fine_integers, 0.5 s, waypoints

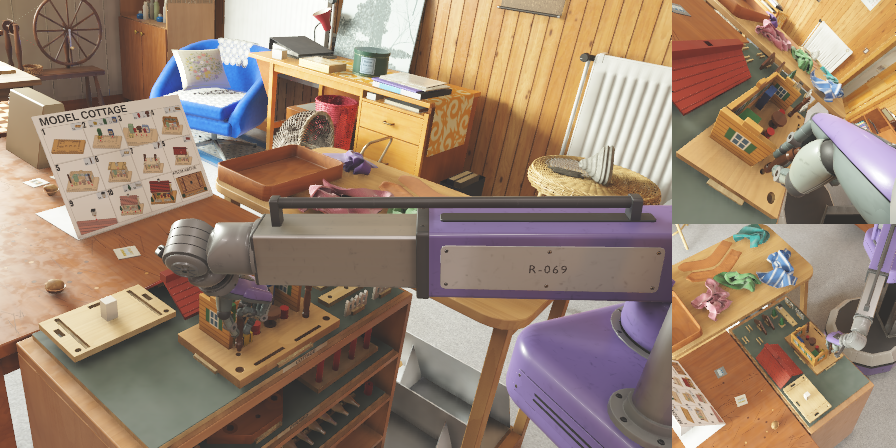R 479 461 89, 0 0 -100, 41 -91 0, 5, tips 14 37 122, 24 58 122, 6 56 122, -8 29 64, -17 31 56. Base. Camera -299 714 692, 80 -42 -43, -42 -90 10
47922,46088,8853,30688,6655,42,488,1429,3740,12177,2356,5840,12205,636,5616,12208,-786,2909,6387,-1711,3134,5619,0,0,0

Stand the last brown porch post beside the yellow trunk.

47923,46138,7604,30674,6652,252,0,1626,5019,11676,2268,5153,12008,616,5244,12040,-807,2930,6244,-1630,3045,5769,14,-5,0
